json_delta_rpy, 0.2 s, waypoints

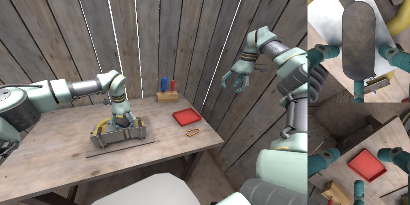R 438 -652 282, 1 2 -100, -28 96 2, 63, tips 0 -40 146, 34 20 146, -34 20 146. L 525 -27 144, -1 0 -100, 99 -16 -1, 66, tips 0 41 147, 35 -20 147, -35 -20 147. Base. Head -21 36. Camera 108 -35 561, 75 -29 -59, -36 -93 0

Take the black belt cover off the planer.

{"right": {"position": {"x": -0.5, "y": -0.1, "z": -0.3}, "rotation": {"roll": -0.2, "pitch": 0.6, "yaw": -0.1}, "thumb": {"thumb_x": 0.0, "thumb_y": 0.0, "thumb_z": 0.1}, "index": {"index_x": -0.1, "index_y": -0.2, "index_z": -0.1}, "middle": {"middle_x": -0.5, "middle_y": -0.7, "middle_z": -0.1}}, "left": {"position": {"x": 0.1, "y": -0.8, "z": -2.5}, "rotation": {"roll": -0.3, "pitch": -0.6, "yaw": -0.6}, "grip": 0.36, "thumb": {"thumb_x": 0.0, "thumb_y": -10.0, "thumb_z": 0.0}, "index": {"index_x": -8.0, "index_y": 4.5, "index_z": 0.0}, "middle": {"middle_x": 8.5, "middle_y": 4.5, "middle_z": 0.0}}, "base": {"forward": 0.2, "left": -0.5, "turn_left": 0.0}}
